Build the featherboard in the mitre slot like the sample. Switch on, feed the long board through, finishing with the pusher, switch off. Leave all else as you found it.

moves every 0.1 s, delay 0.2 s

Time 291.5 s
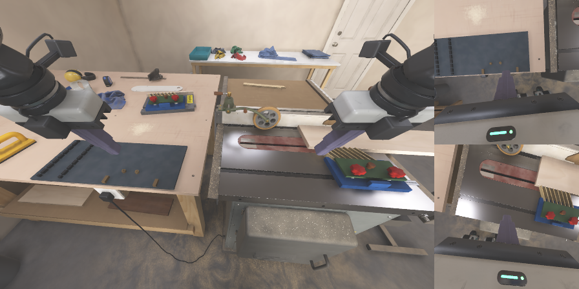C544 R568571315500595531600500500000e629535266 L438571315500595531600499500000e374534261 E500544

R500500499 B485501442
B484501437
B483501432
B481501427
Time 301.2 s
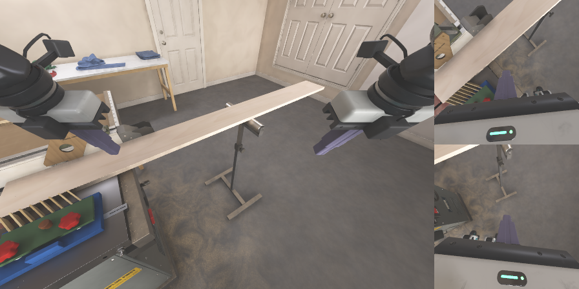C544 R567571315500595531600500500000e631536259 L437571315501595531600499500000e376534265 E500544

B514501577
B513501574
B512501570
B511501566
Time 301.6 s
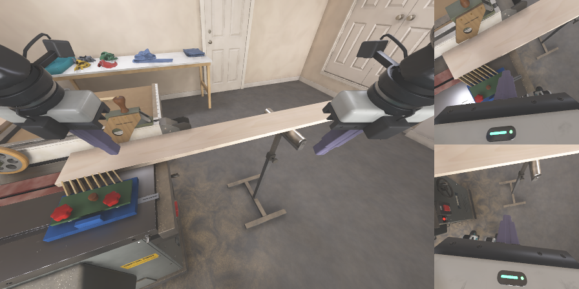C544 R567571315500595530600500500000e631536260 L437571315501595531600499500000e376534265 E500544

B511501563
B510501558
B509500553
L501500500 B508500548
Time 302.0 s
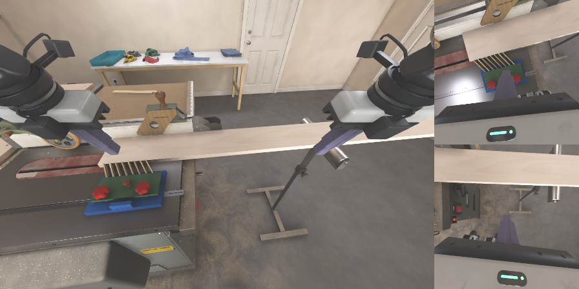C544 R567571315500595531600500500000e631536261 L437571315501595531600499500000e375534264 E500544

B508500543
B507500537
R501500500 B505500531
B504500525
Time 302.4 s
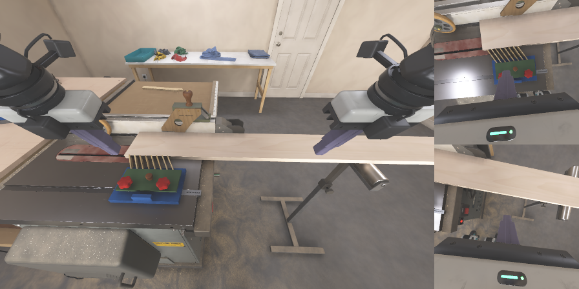C544 R567571315500595531600500500000e631535262 L438571315501595531600499500000e375534263 E500544

B503500518
B502500512
R501500499 L501500501 B501500506
hold
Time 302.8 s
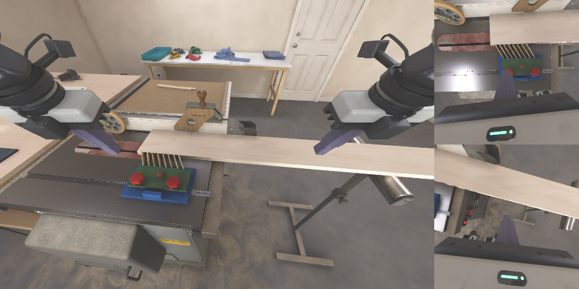C544 R568571315500595531600500500000e630536263 L438571315501595531600499500000e375534262 E500544

hold
hold
hold
R496514499499496499500
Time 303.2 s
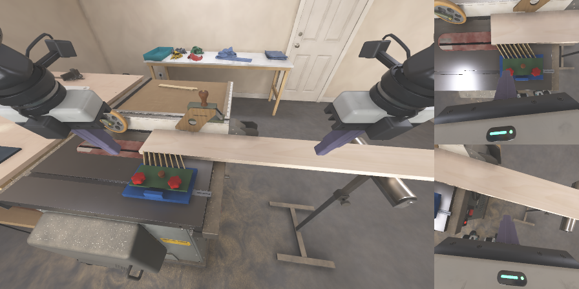C544 R568571315500595531600500500000e630536264 L438571315500595531600499500000e375534262 E500544

R491529498498491498500
R486543497497487498500
R483553496496484498500
R481558495496482497500
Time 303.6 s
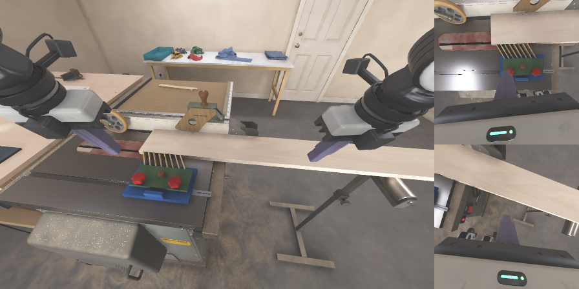C544 R566577315500596529600498507000e630538264 L438571315500595531600499500000e375534262 E500544

R481559495496482497500
R481559496496482497500e491520511
R481558496497482497500e490521511
R483552496501481497500e492520507
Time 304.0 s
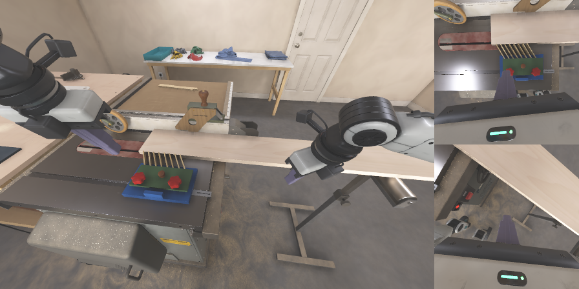C544 R557606312497598522593495535000e628547267 L438571315500595531600499500000e375534262 E500544

R485545497505479496500
R488535500512476495500
R490526502518474495500
R491522503521474495500
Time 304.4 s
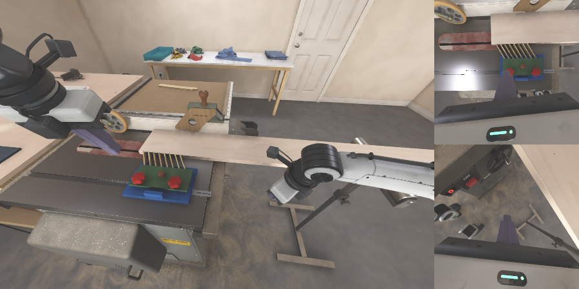C544 R550627311496597524578487562000e624556271 L438571315500595531600499500000e375534262 E500544

R490521503522474494500
R489520503522473494500
R489519502521473494500
R489520502521473495500
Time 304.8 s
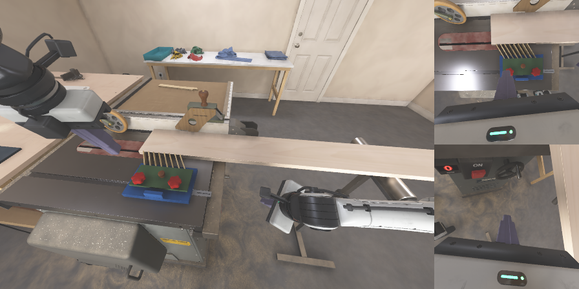C544 R546637312491588547551463578000e625563267 L438571315500595531600499500000e375534262 E500544

R488520501521473495500e504509485
R488519500521473494500
R487519500522473494500
R486518499521473495500
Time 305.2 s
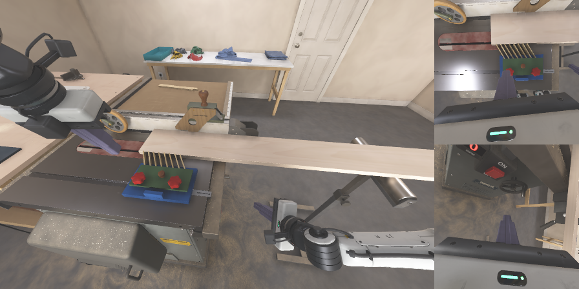C544 R541646312474571565514436576000e627568259 L438571315500595531600499500000e375534262 E500544

R484516498520474495500
R482514499518477495500e493513500
R478512499515481496500e490513507
R472508501508489498500
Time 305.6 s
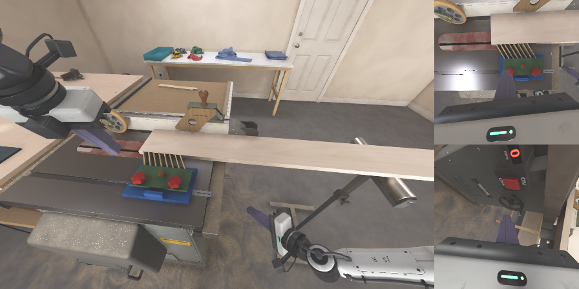C544 R534655311449551569478414547000e627573255 L438571315500595531600499500000e375534262 E500544

R466505503
R465502505
R467501505
R474500504
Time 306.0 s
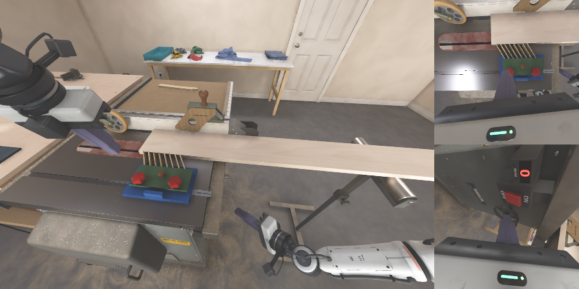C544 R523658312441545567470411534000e621580259 L438571315500595531600499500000e375534262 E500544

R481499502
R485499502e489504509
R487500502e489504508
R492500501e493503505
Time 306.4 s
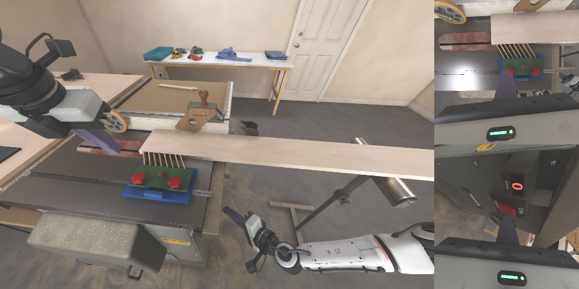C544 R510658313441546567470411534000e613586264 L438571315500595531600499500000e375534262 E500544

hold
hold
hold
hold
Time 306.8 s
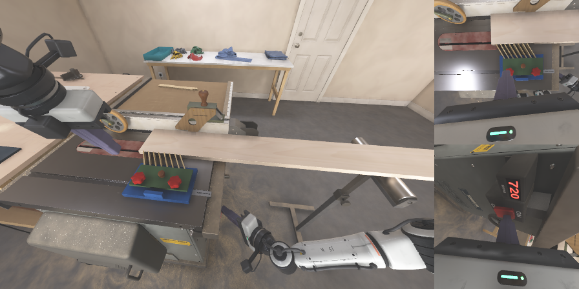C544 R508658314441545567470411534000e610587266 L438571315500595531600499500000e375534262 E500544

hold
hold
R513501499
R528501497
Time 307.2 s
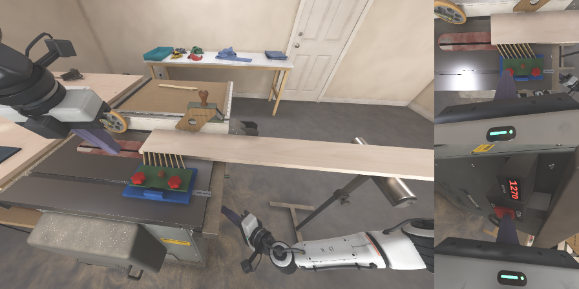C544 R508658314441545567470411534000e610587266 L438571315500595531600499500000e375534262 E500544

R541499495
R547497495501501500500e529478479
R552492496503503501500e528477476
R553485498504506502500e527476473
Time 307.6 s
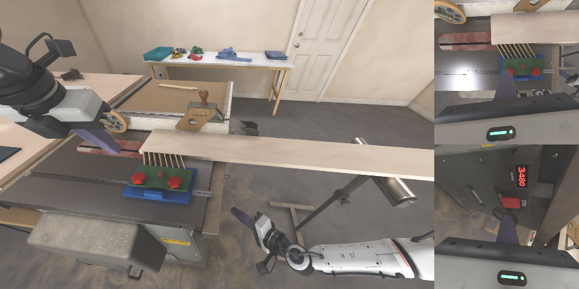C544 R521658312442546567470411535000e618582261 L438571315500595531600499500000e375534262 E500544

R556479500505510503500e524476471
R558473502507513504500e521475472
R559471502508513505500e518475473
R559471501508513505500e515475475
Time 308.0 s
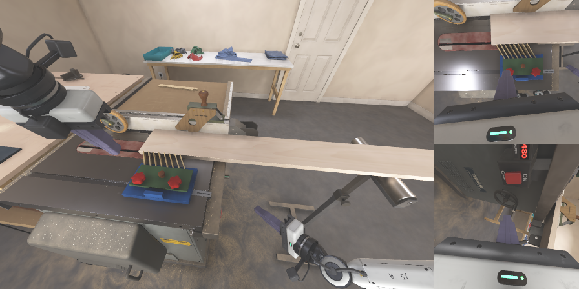C544 R545651312448539576477408532000e630572249 L438571315500595531600499500000e375534262 E500544

R559471501508513504500e512475478
R555473501508512504500
R543478501506510503500
R530485501504507502500
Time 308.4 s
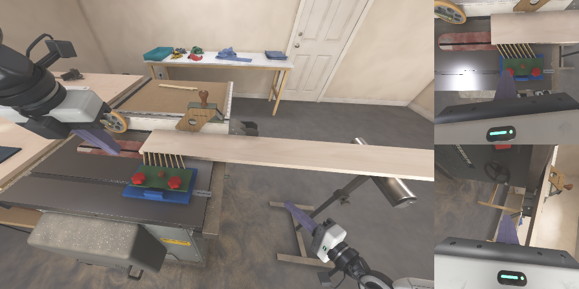C544 R571638312462527589489404524000e637560238 L438571315500595531600499500000e375534262 E500544

R516492501503504501500
hold
hold
hold
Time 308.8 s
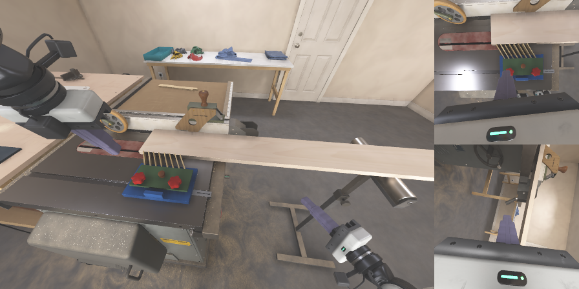C544 R582632312469521593493402519000e639554233 L438571315500595531600499500000e375534262 E500544

hold
R500500500
hold
hold
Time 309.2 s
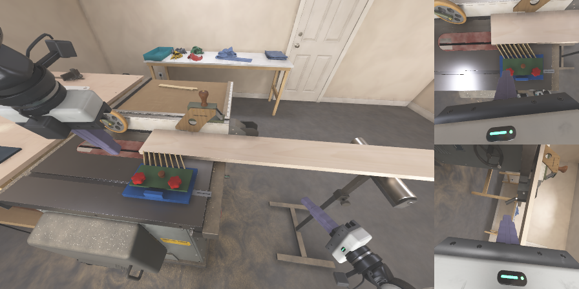C544 R582632312470521593493402519000e639555234 L438571315500595531600499500000e375534262 E500544

R514496502501503500540
R531491503503506501540
R546488503504509501540
R555485504505511501540
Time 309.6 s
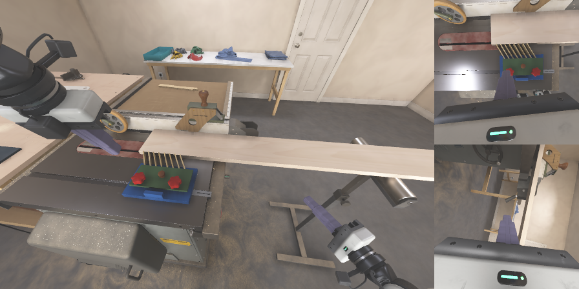C544 R586631313472519594494402518000e639554233 L438571315500595531600499500000e375534262 E500544

R559483505506512500540
R560482505506512500531
R561483505506512501500
R561483505506512501500
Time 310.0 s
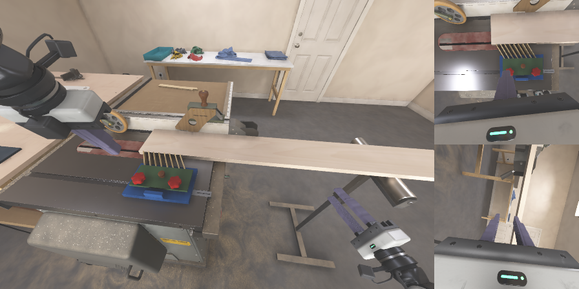C544 R607625314486513598497401512040e640548229 L438571315500595531600499500000e375534262 E500544

R559484507506513500500
R554485509505512500500
R541489516504508500500
R528493524502505500500
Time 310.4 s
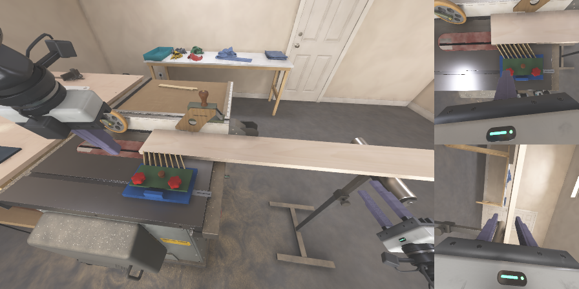C544 R634618317503504600499400504050e640544226 L438571315500595531600499500000e375534262 E500544

R518498531
R512500534
R508500532
R506500526
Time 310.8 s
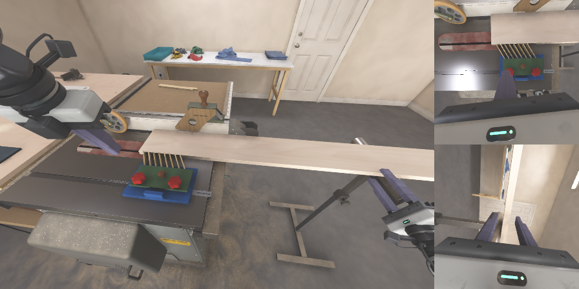C544 R648614327511500599500400500050e640546228 L438571315500595531600499500000e375534262 E500544

R504500515
hold
hold
hold
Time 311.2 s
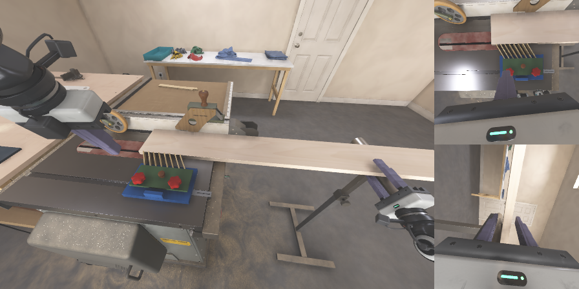C544 R650614338512500599500400500050e640550232 L438571315500595531600499500000e375534262 E500544

hold
hold
R499500499
hold
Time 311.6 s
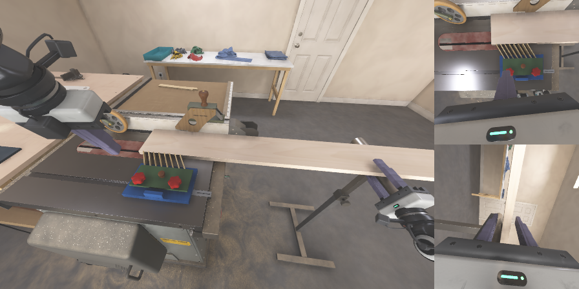C544 R650614338512500599500400500050e640550232 L438571315500595531600499500000e375534262 E500544

hold
hold
hold
hold
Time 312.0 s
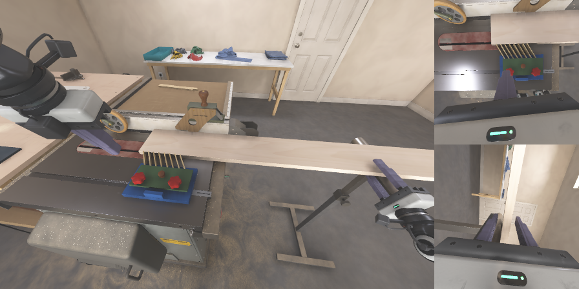C544 R650614338512500599500400500050e640550232 L438571315500595531600499500000e375534262 E500544

hold
hold
hold
hold
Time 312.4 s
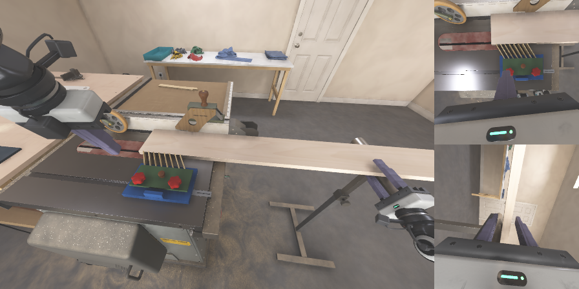C544 R650614338512500599500400500050e640550232 L438571315500595531600499500000e375534262 E500544

hold
R500500500500500500460
R500500500500500500460
R500500500500500500460
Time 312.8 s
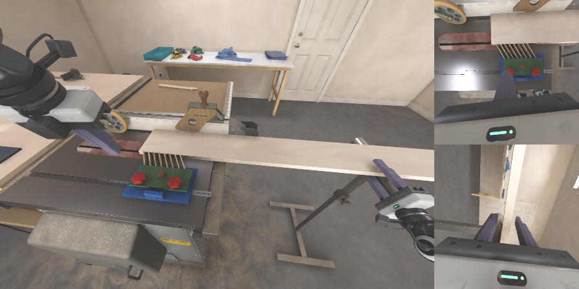C544 R650614338512500599500400500050e640550232 L438571315500595531600499500000e375534262 E500544

R500500500500500500460
hold
hold
R500500500500500500500
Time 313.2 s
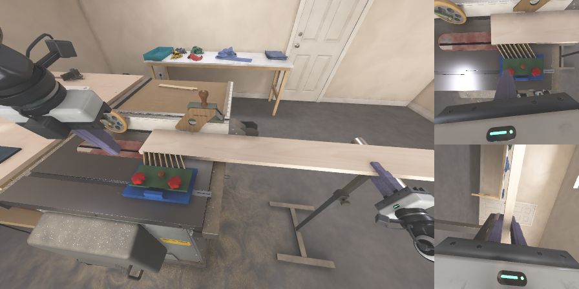C544 R650614338512500599500400500019e640550232 L438571315500595531600499500000e375534262 E500544

hold
hold
hold
R496500501
